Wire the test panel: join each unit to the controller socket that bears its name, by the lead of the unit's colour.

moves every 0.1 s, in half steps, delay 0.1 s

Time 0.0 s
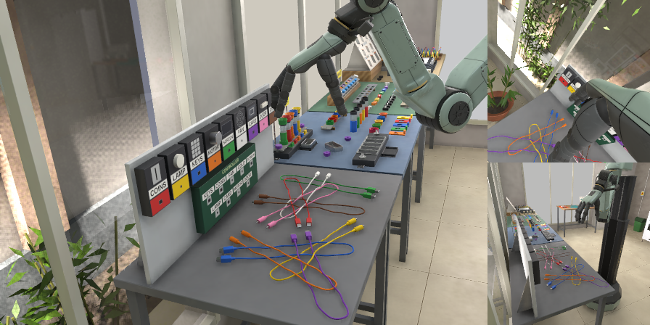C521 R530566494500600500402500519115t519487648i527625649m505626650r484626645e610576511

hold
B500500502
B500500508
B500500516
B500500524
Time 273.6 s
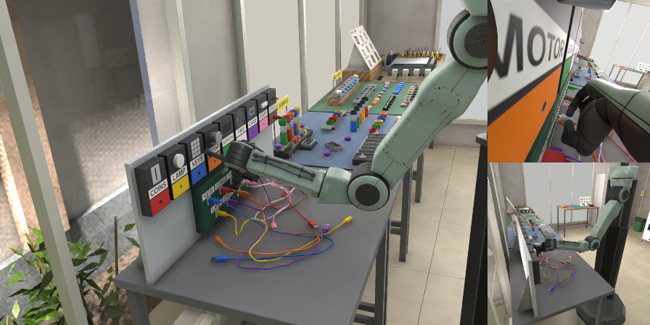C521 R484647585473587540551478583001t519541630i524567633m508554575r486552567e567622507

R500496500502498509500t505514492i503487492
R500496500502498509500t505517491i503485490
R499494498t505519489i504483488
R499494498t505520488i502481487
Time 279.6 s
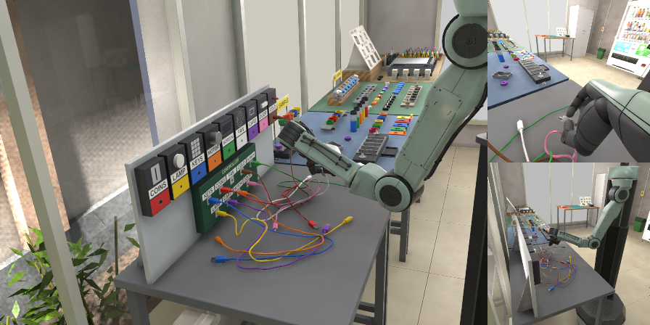C521 R556654608498587549599497510001t520541630i524567632m508554576r486552567e588628516

R527578511501528504500
R515562506500518503500
R506542501500508503500
R502524499
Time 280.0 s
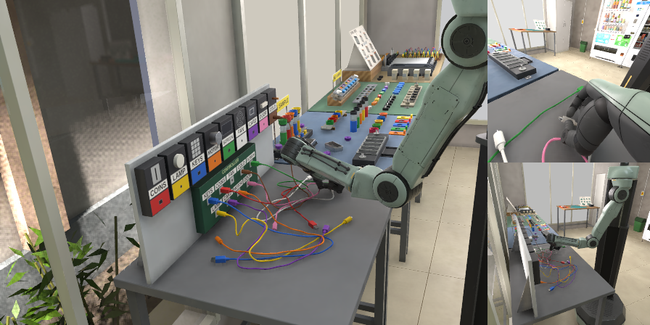C521 R561670610504587550600500491001t520541630i524567632m508554576r486552567e588628519

R500512500500500500500t504522488i504480487
R500504500t503518491i503484490m500500498r500501498
Rt503516491i503485491m500500499r500501499
Rt503518490i502483489
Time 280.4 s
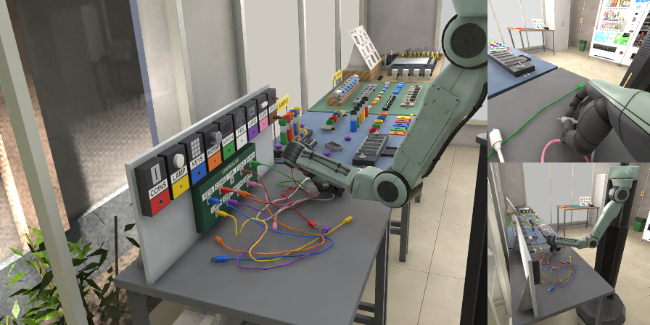C521 R561672610504587550600500491000t521541630i526567633m508554574r486552566e588628519

Rt503520489i502481488m500500501
Rt504522487i504479486r500499501
Ri504480486m500500501
Rt503513492i502489492m500499505r500498505
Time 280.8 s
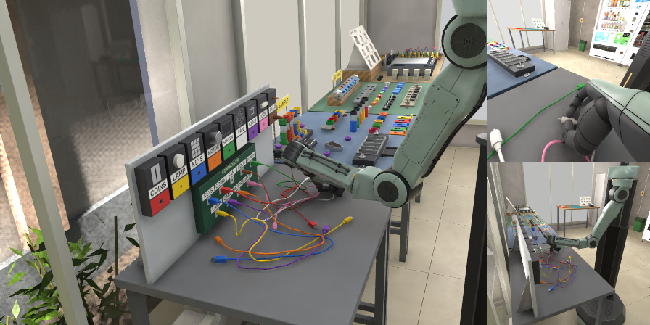C521 R561672610504587550600500491001t521541630i525567633m508554575r486552567e588628519

Rt502501497i500503496m500498510r500497508
Rt501495498i498510498m500499512r500499507
Rt501493500i498510499m500499509r500499507
Rt500494501r500499506
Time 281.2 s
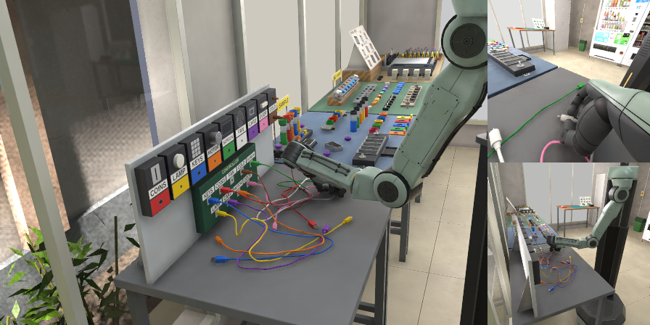C521 R561672610504587550600500491005t522539628i524574630m508552587r486549575e588628519

Rt500498500i500502500r500499504
hold
Ri500499500m500501500
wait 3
R499502498
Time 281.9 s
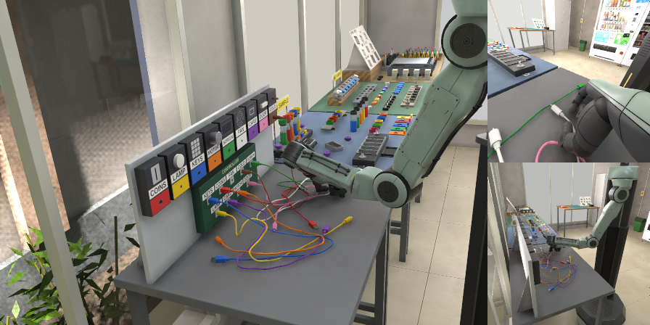C521 R561672610504587550600500491010t522535628i523577630m508553589r486548580e588628519

R499506496
R501508494
R499510493
R501508494
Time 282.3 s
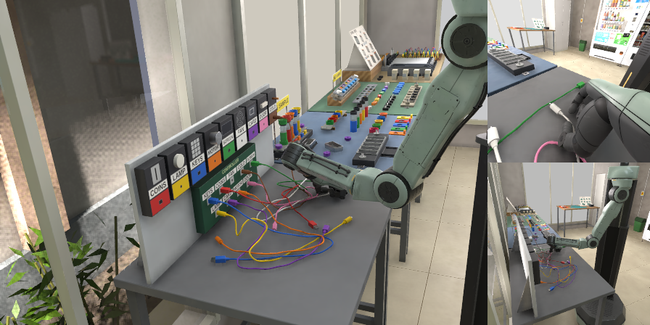C521 R561673609504587550600500491010t522535628i523577630m508553589r486548580e588628519

R500504497
hold
Rt499500501
Ri500500501
R500500500
R500494500t498500501
R500484500
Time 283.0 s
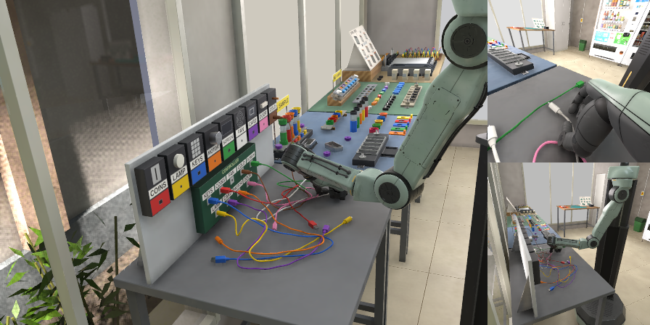C521 R561674609504587550600500491010t523536629i523577631m508553589r486548580e589628519

R500470500
R500464500t501500499
R500468500
R500478500
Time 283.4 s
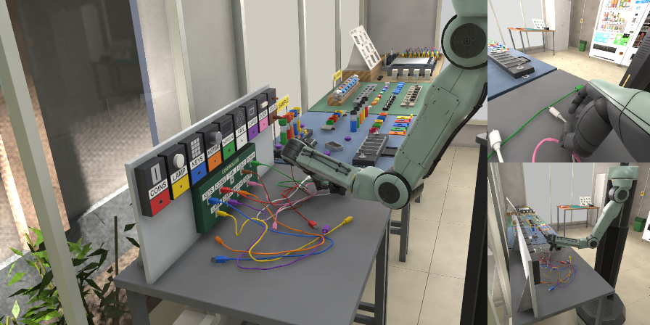C521 R561667609504587550600500491010t522536629i523577631m508553589r486548580e588628519

hold
R500498500
hold
hold
R505502509t500498500i500502499
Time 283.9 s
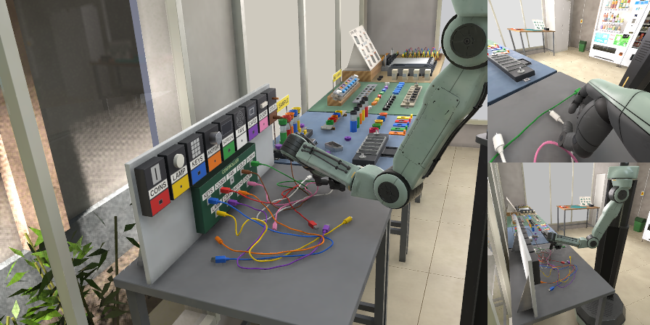C521 R561665609504587550600500491010t522536628i523577631m508553589r486548580e588628519

R508504519500502500500
R513508531i500501500
R516514539500504500500
R514520533
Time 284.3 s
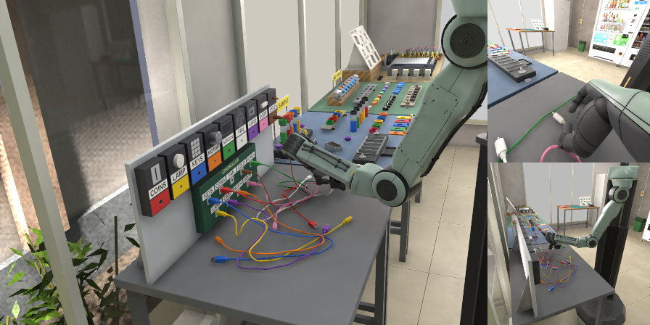C521 R564667614505587549599500490013t522534628i523579630m508553590r486548580e587626523

R507526521
R504526507
R501522502
R500516500
